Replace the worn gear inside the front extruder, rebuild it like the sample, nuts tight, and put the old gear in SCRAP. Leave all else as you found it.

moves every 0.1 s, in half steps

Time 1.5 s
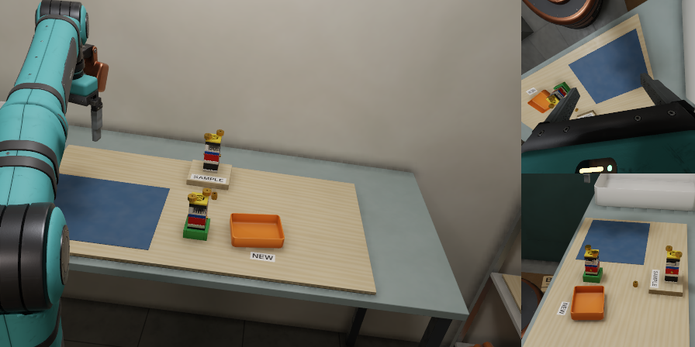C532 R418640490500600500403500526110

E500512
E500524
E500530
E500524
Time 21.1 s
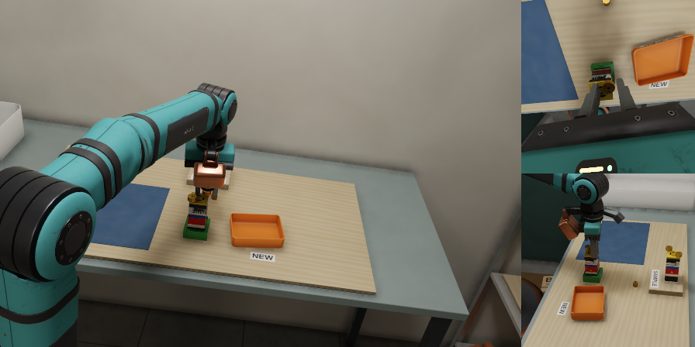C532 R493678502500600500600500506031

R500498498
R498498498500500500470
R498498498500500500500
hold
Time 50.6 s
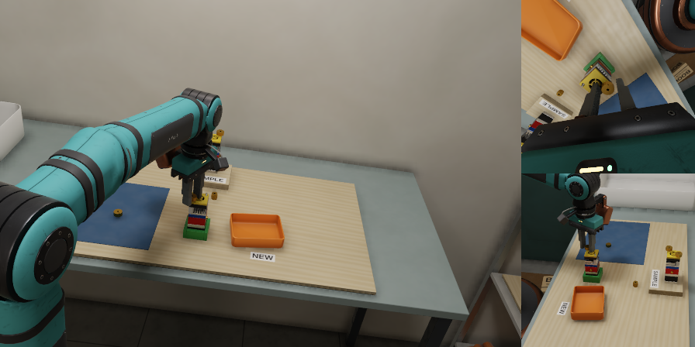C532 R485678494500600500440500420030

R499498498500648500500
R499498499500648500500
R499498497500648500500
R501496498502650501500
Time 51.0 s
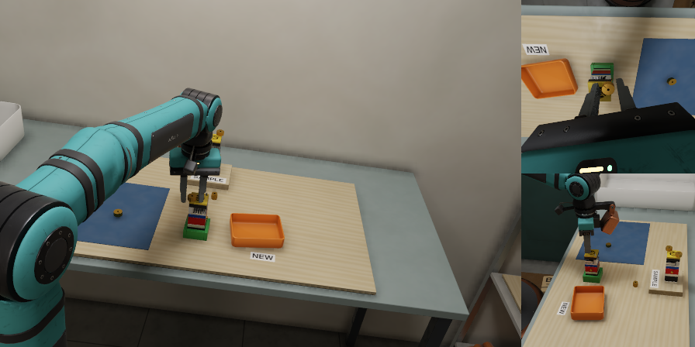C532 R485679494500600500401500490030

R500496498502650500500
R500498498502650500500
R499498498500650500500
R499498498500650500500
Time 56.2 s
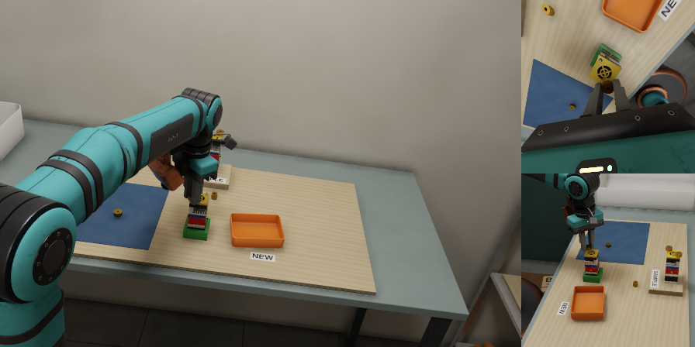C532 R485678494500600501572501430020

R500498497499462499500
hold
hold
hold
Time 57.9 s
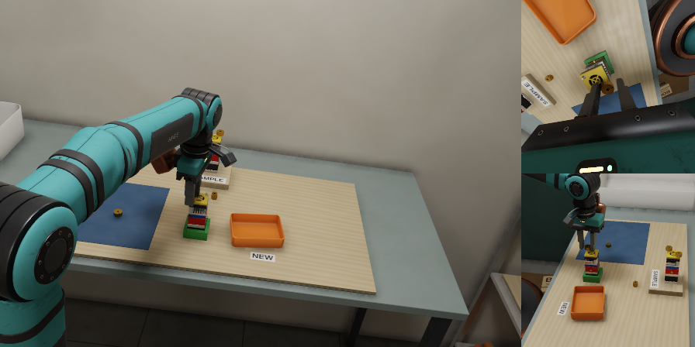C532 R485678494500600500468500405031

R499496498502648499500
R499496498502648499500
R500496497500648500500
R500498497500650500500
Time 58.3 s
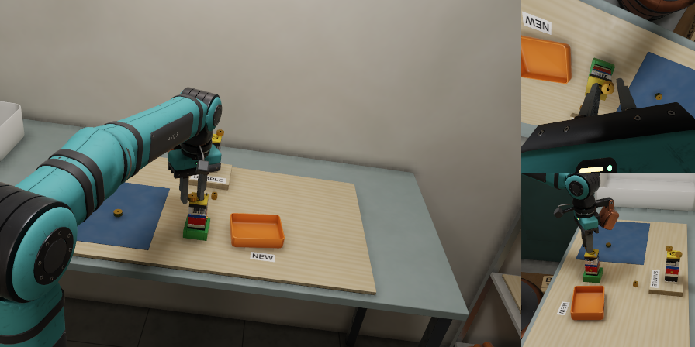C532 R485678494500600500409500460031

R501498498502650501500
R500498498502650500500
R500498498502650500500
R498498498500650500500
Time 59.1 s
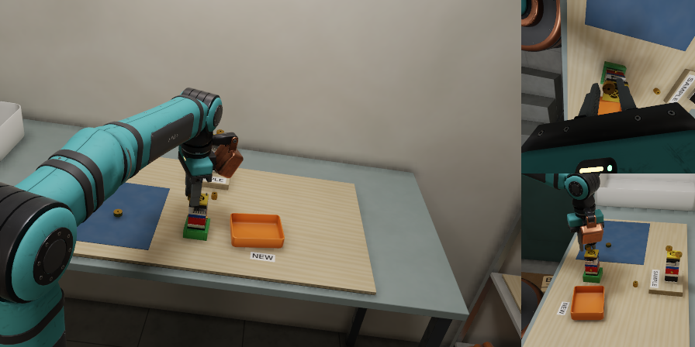C532 R485678494500600500469500595031

R501498498500650500500
R500498500500650500500
R500498500500650500500
R499498498500650500500
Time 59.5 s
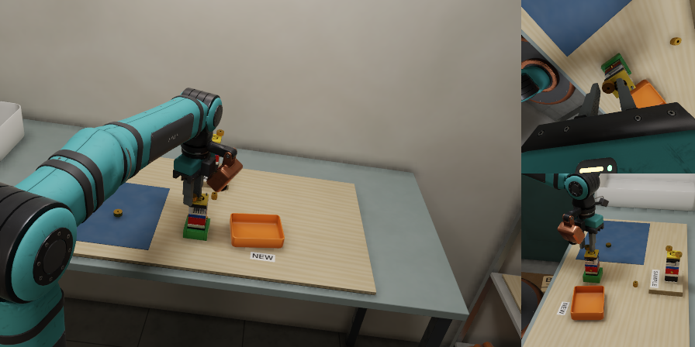C532 R485678494500600500550500586031

R499498498500650500500
R499498499500644500500
R498496499500618500500
R499496497500586500500
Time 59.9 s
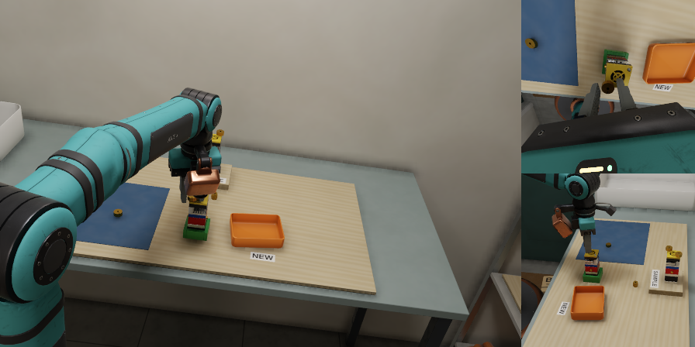C532 R485678494501600500595499532031

R499496498500550500500
hold
hold
R500498498500502502470
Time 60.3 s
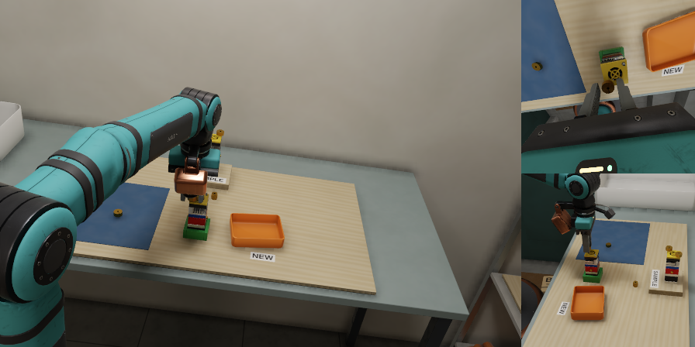C532 R485678494501600500600499502031

hold
hold
hold
hold
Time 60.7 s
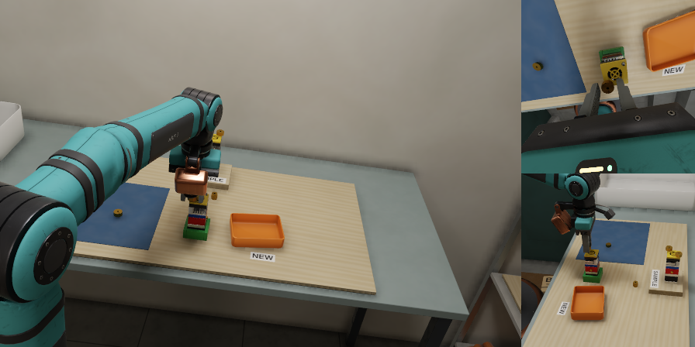C532 R485678494500600500600500502031

hold
hold
hold
R500498498500496500500
R500498498500482500500
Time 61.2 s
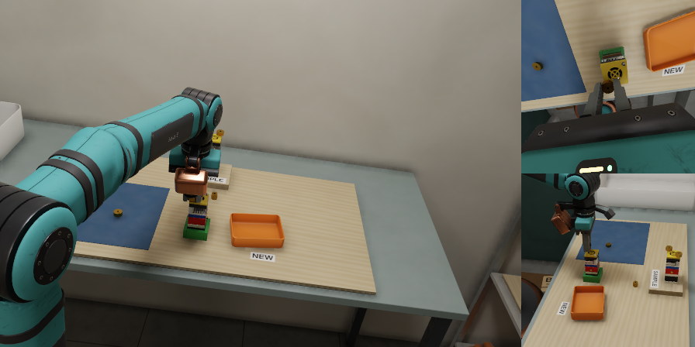C532 R485678494500600500600500503020

R500498498500462500500
R500498498500424500500
R500498498500390500500
R498498498500366500500
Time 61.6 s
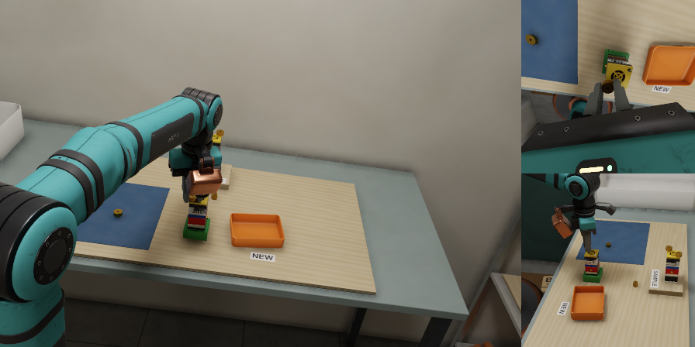C532 R485678494500600500590500544020

R498498499500356500500
R498498499500352500500
R499498499500350500500
R499498498500350500500
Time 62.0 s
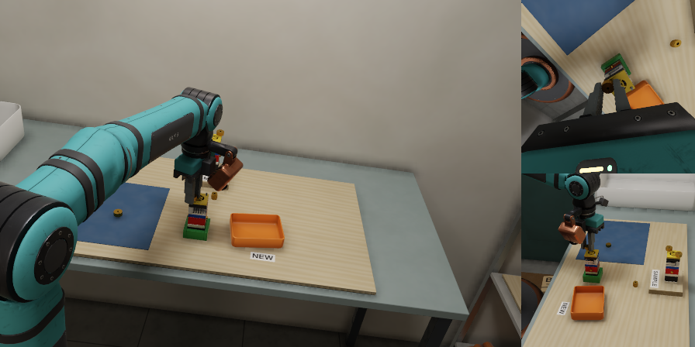C532 R485678495500600500528500596020

R498498496500350500500
R497498496500350500500
R498498496500350500500
R499498496500352500500
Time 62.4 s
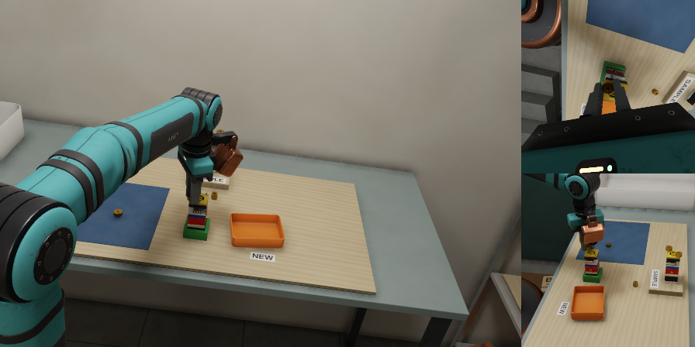C532 R485678495500600501448500585020

R499498497498352499500
R498498496498352499500
R499498496499350498500
R500498496499350498500
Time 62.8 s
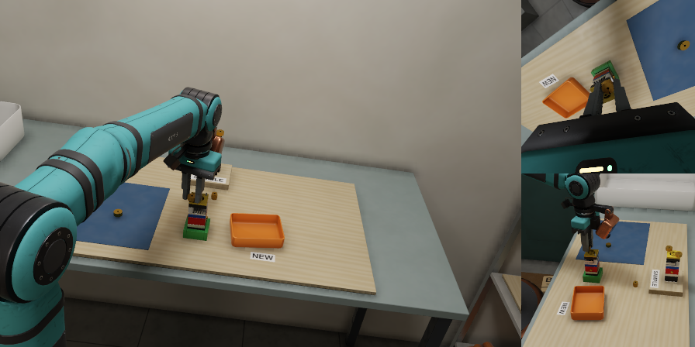C532 R485678495500600501402500519020

R501498496498350501500
R500498496498350500500
R501498496498350500500
R499498497498350499500
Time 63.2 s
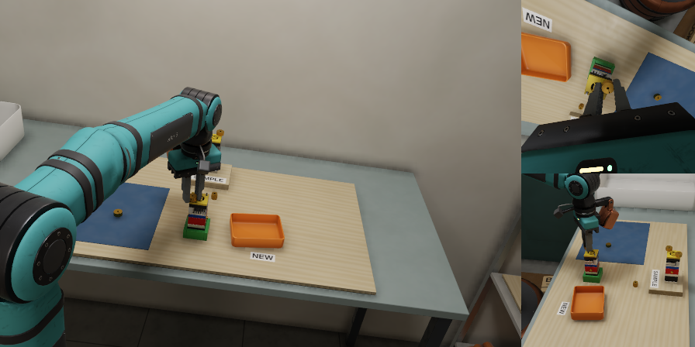C532 R485678495500600501421501439020

R499498497498350499500
R500498497497352500500
R501498497498352501500
R501498497498352501500
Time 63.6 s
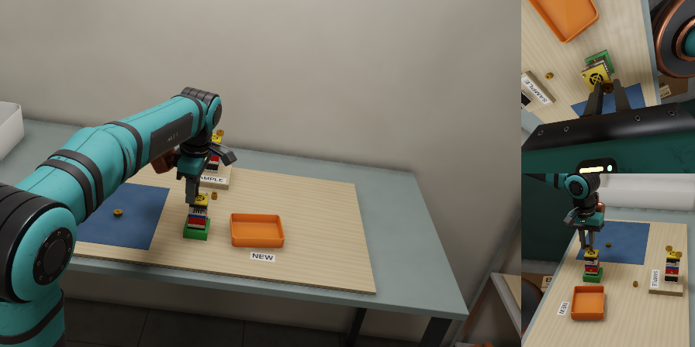C532 R485678495500600501491501400020

R501498496498350500500
R500498496498350498500
R501498496499358498500
R499498497498396499500
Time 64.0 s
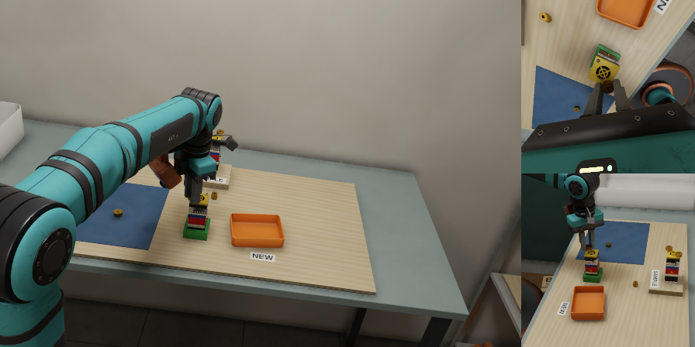C532 R485678494500600501560501420020

R500498497498442499500
hold
hold
hold
hold
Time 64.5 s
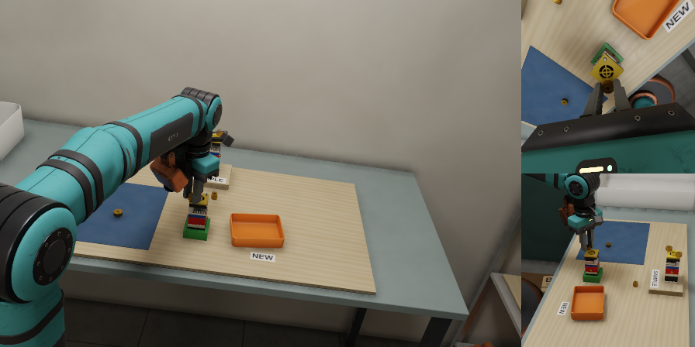C532 R485678494500600500578500438020

R502498499500500500510
hold
hold
hold
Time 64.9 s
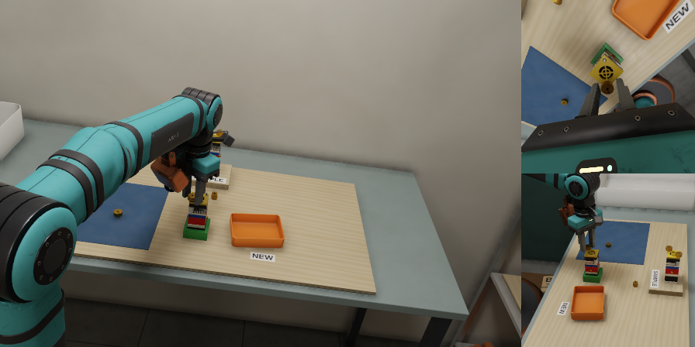C532 R485678494500600500578500438030

R499498498500526500500
R499498498500570500500
R499498498500612500500
R500498497500638500500
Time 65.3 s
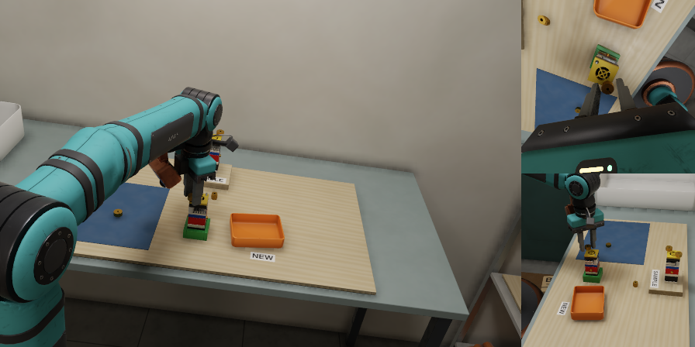C532 R485678495500600500549500413030

R499498497500646500500
R499498497500648500500
R498498498500650500500
R500498498502650500500
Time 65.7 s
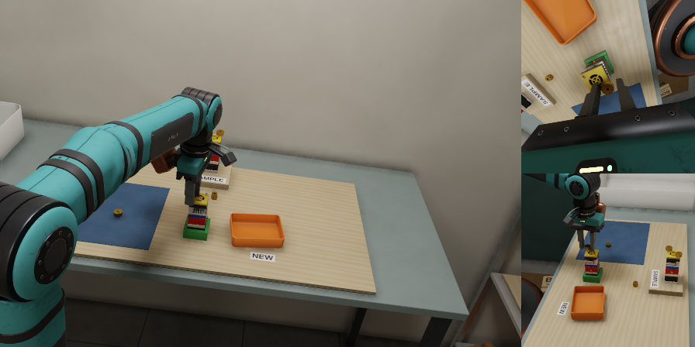C532 R485678494500600500468500405030

R500498498502650500500
R499498498502648499500
R499498498500648500500
R499498499500650500500
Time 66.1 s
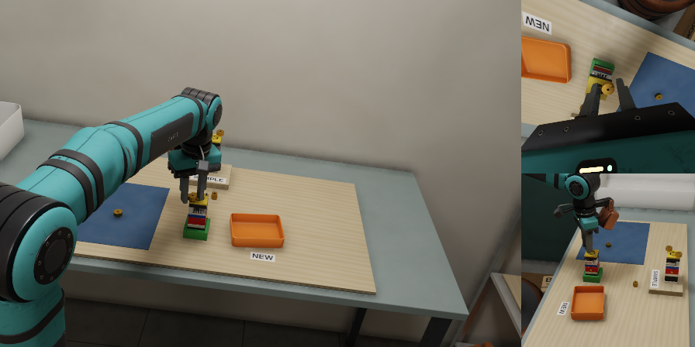C532 R485678494500600500413500450030

R499496497502650501500
R499496497502650501500
R500496498502650500500
R500498498500650500500
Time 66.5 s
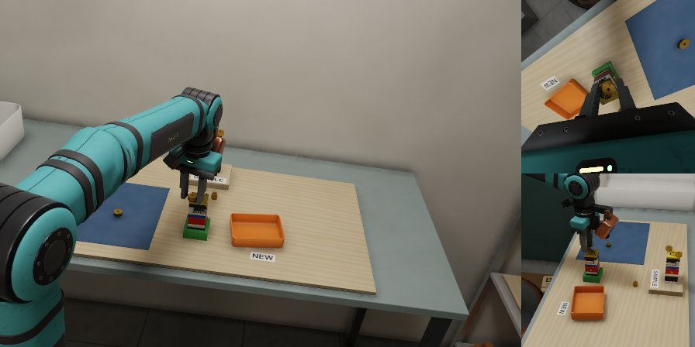C532 R485678494500600500409500541030

R499498498500648500500
R499498498500648500500
R499498499500648500500
R498498499500650500500
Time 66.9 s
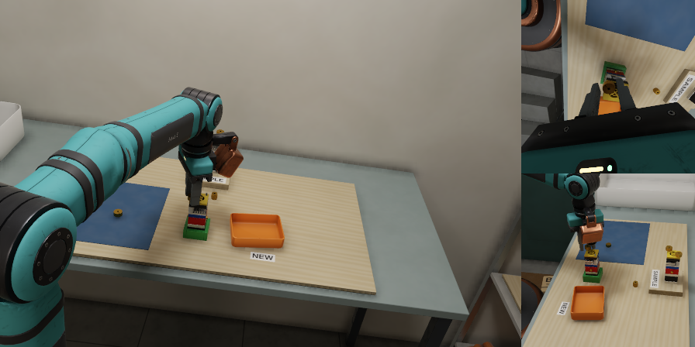C532 R485678494500600500469500595030

R499498497500650500500
R500498498500650500500
R500498498500650500500
R500498500500650500500
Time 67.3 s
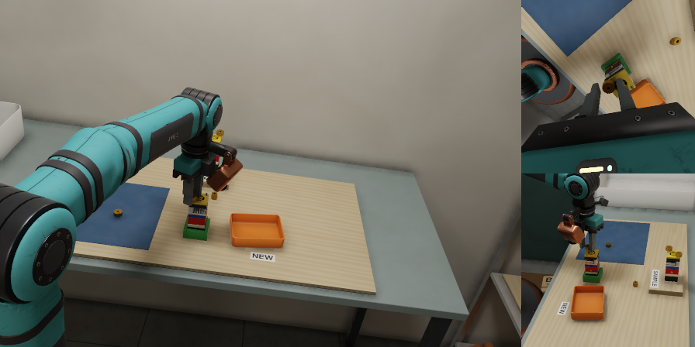C532 R485678494500600501541499591030

R499498498500648500500
R499498498500648500500
R500498497500632500500
R498496499499604502500
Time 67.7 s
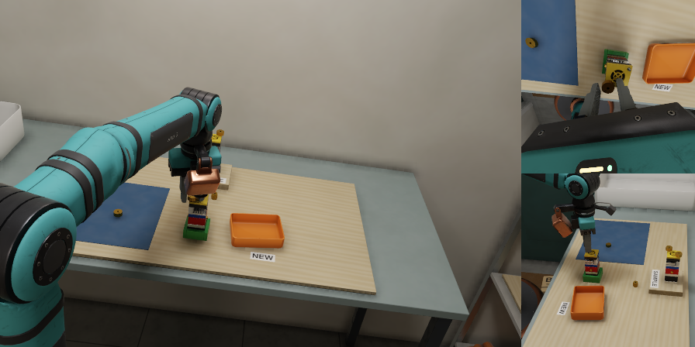C532 R485678494501600500597499524030

R501496498499568502500
R500496498500536500500
R500498498
hold
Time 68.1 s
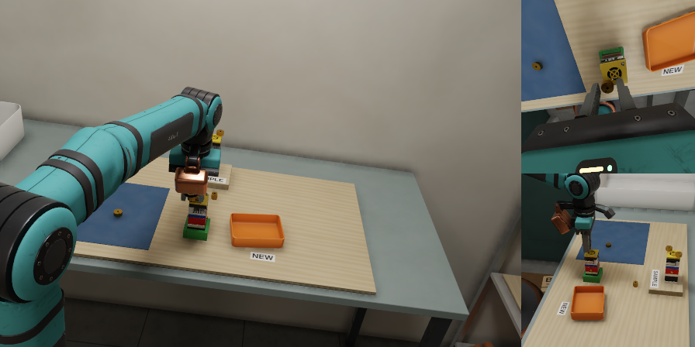C532 R485678494501600500600499502030

R498498498500500500470
hold
hold
hold
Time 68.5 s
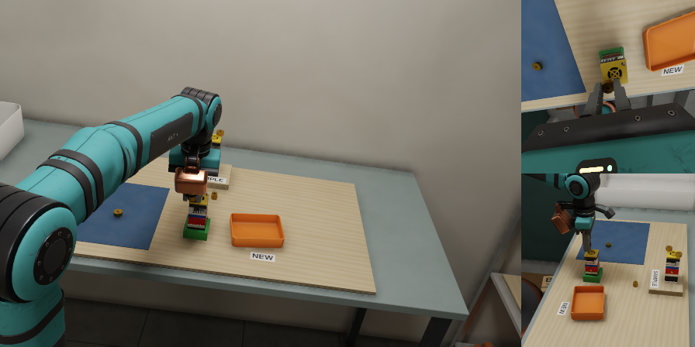C532 R485678494501600500600499502020

R500498498500492500500
R500496498500476500500
R500496498500444500500
R500496498500406500500
